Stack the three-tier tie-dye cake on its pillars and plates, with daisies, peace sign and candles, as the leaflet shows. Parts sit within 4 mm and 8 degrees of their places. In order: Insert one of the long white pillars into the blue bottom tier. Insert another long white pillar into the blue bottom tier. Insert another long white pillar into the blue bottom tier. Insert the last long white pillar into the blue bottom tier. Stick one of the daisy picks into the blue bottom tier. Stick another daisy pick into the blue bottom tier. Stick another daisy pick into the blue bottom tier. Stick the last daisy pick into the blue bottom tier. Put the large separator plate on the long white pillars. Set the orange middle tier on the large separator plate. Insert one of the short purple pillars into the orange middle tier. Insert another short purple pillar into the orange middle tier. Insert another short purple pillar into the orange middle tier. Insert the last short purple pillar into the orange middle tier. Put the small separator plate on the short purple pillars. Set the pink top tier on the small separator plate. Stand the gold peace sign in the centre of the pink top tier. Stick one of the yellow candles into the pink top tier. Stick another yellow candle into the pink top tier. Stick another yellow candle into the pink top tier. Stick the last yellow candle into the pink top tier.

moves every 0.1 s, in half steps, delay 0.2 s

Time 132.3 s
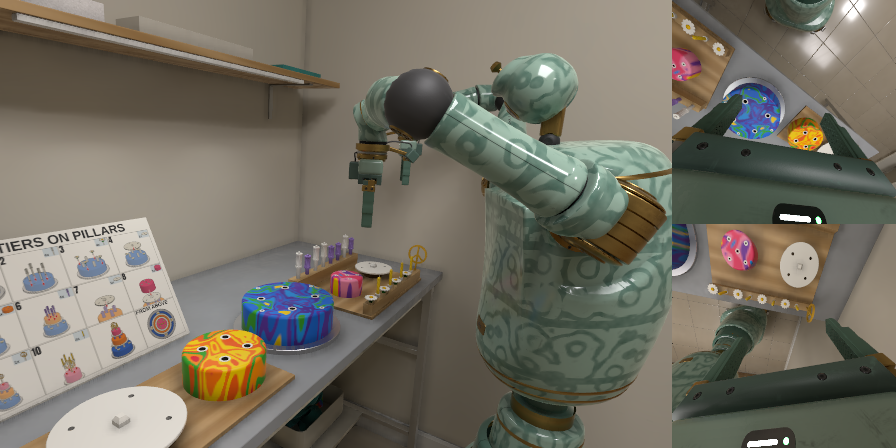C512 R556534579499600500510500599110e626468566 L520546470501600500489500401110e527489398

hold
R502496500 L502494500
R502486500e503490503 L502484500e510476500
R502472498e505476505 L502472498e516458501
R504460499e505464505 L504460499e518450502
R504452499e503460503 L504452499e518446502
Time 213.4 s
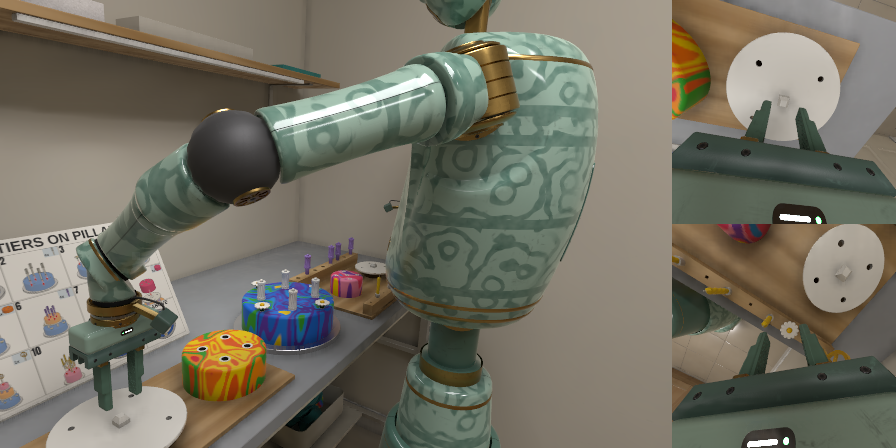C512 R561594579486599496475500597042e588470584 L425603391500600500449500414036e475507357

hold
hold
hold
R498516500
R498534500
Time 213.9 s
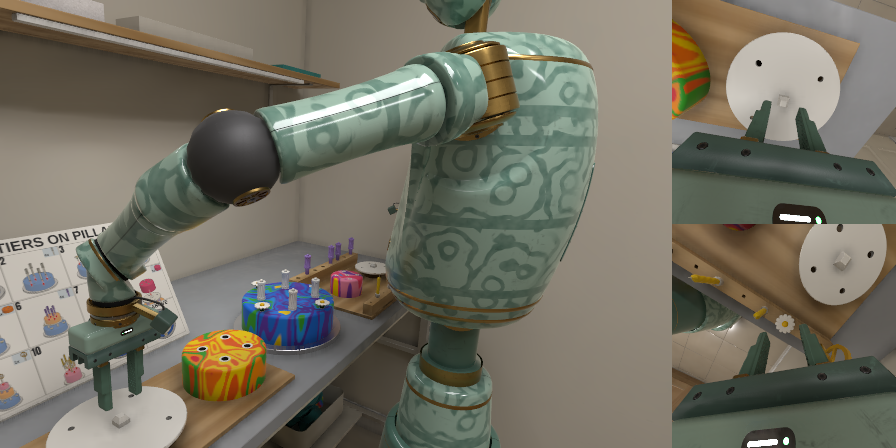C512 R564595580486599496476500597042e589471584 L425603391500600500449500414036e475507357

R500550500
R498556500500498500500
R498548500
R498534500
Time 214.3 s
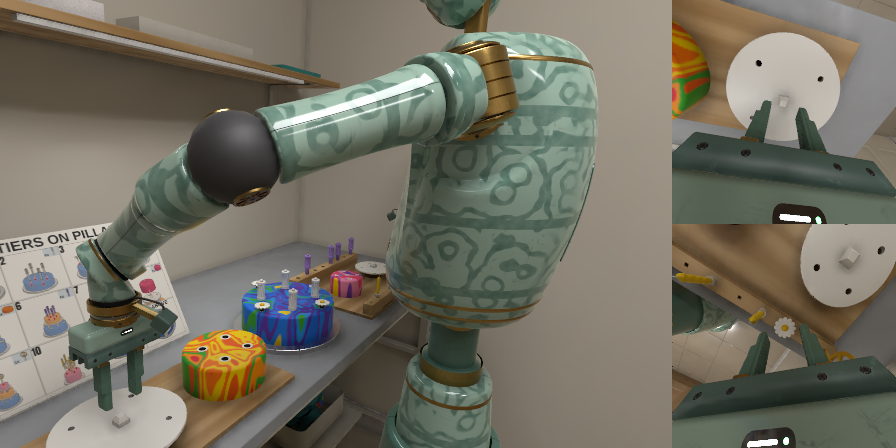C512 R563602580486599496476500597042e589478584 L425603391500600500449500414036e475507357

R498520500
hold
hold
hold
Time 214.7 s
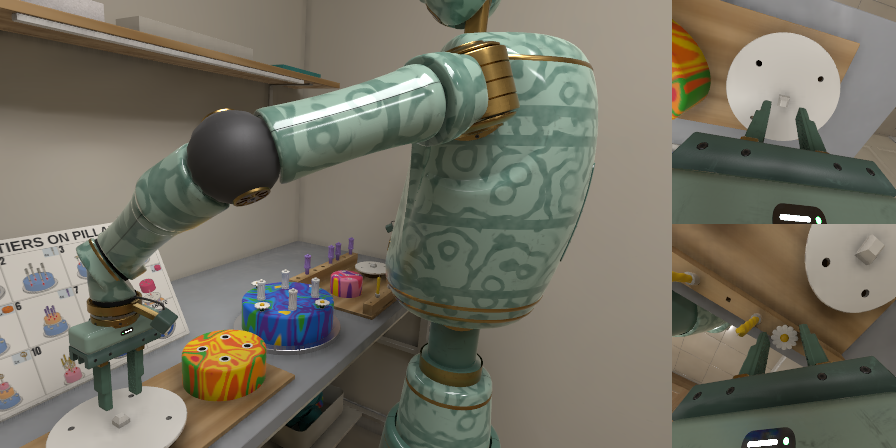C512 R563610580486599496475501597042e590487584 L425603391500600500449500414036e475507357

R502498500502500500485
hold
R500500500
hold
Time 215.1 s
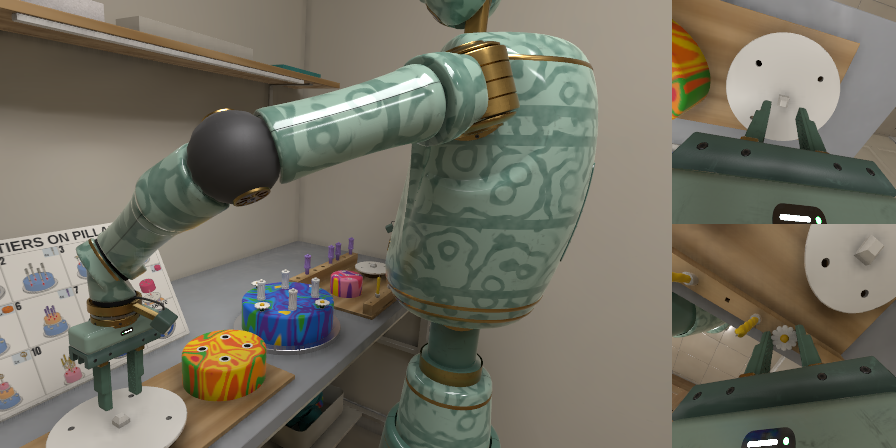C512 R563610580486599497475500597032e591487584 L425603391500600500449500414036e475507357

R500490500498500500493
R500470502498500500504
R500450500
R500436500
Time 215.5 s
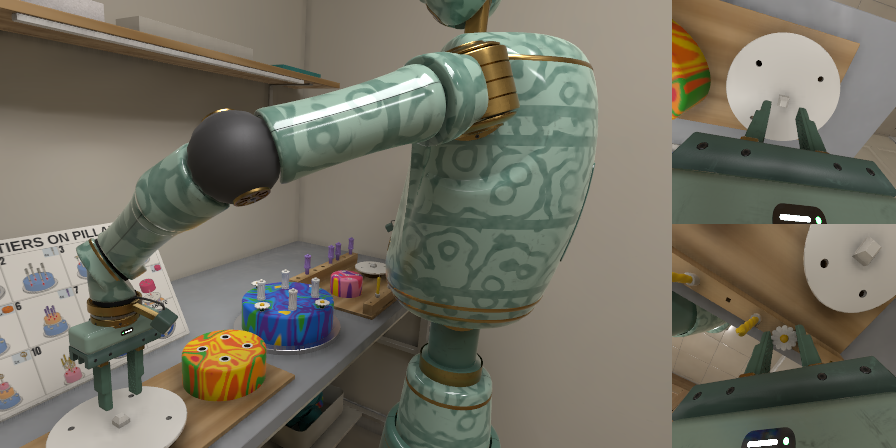C512 R563609580486599496475500597032e590486584 L425603391500600500449500414036e475507357

R493426494500500500500
R483418486
R463422471
R440438456
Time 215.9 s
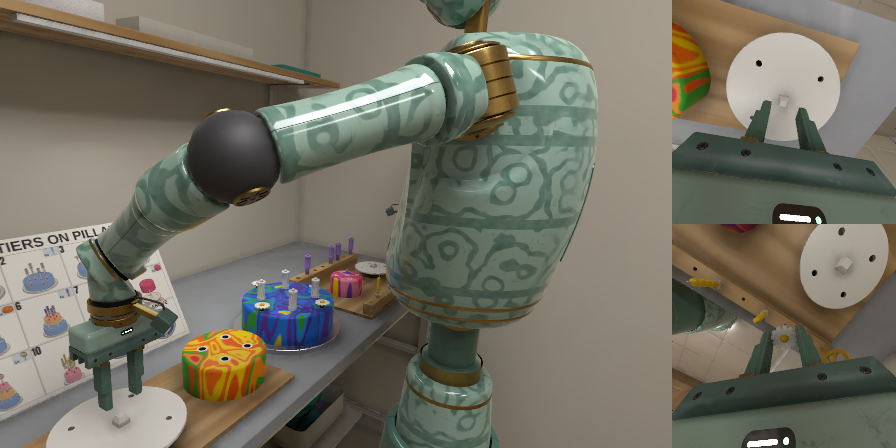C512 R562594579487599497475500597032e588473584 L425603391500600500449500414036e475507357

R423458448500500500500
R415476447
R412490444
R413502440
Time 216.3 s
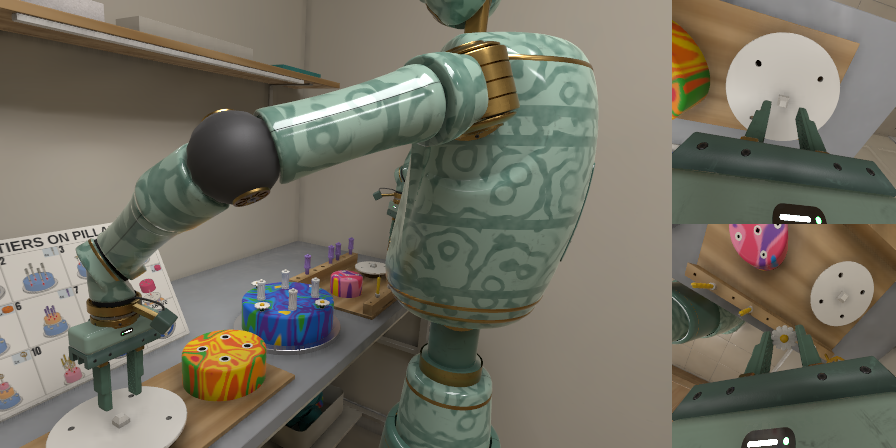C512 R548582570487599497475500597032e585462582 L425603391500600500449500414036e475507357

R418508437
R421508431
R423508430502502502500e518674482
R423510430
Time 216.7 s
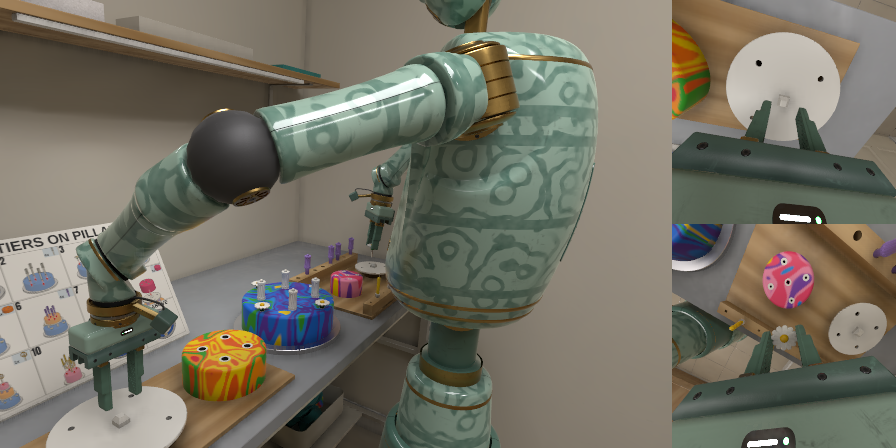C512 R530583556487599496475501597032e586480585 L425603391500600500449500414036e475507357

R424510428
R426512426
R424512426
R424512426
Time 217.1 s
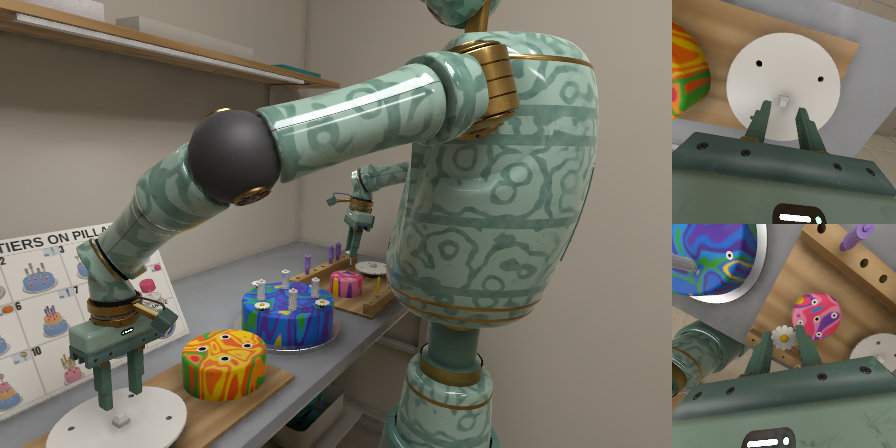C512 R513585540487599496475501597032e585516578 L425603391500600500449500414036e475507357

R428514429
R433516432
R445514443
R460512458
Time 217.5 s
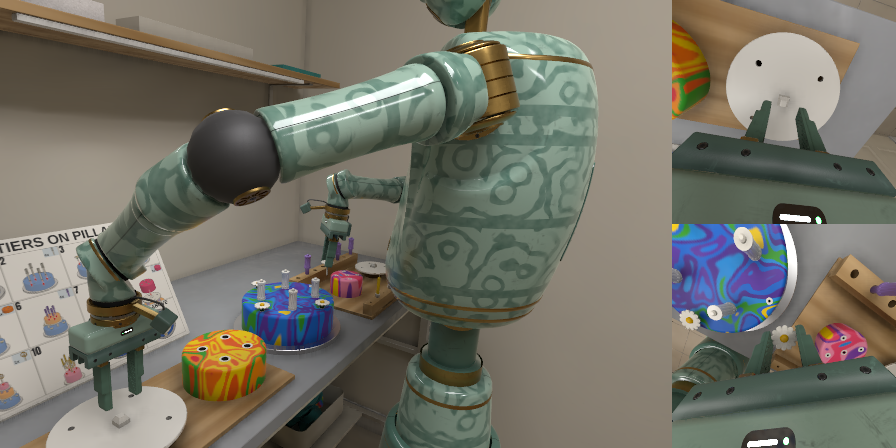C512 R497589525487599496475500597032e567536566 L425603391500600500449500414036e475507357

R478508479
R493504492
hold
hold
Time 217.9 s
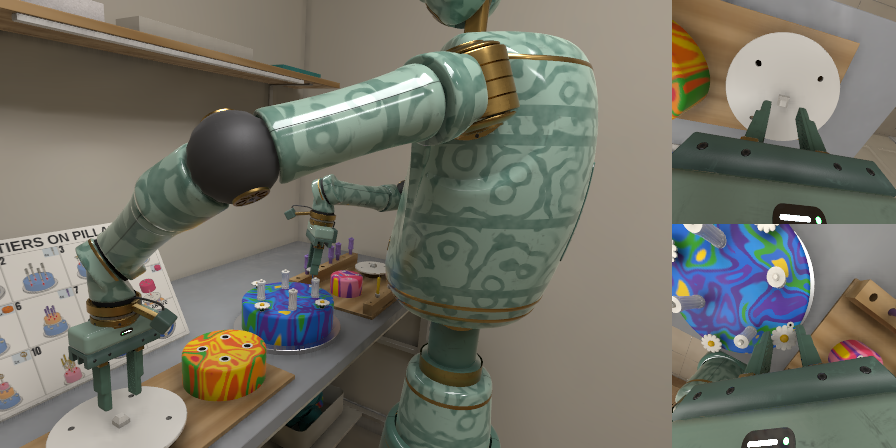C512 R489591517487599496475500597032e557542558 L425603391500600500449500414036e475507357

hold
hold
R502498500
hold
R502500500
R502500500
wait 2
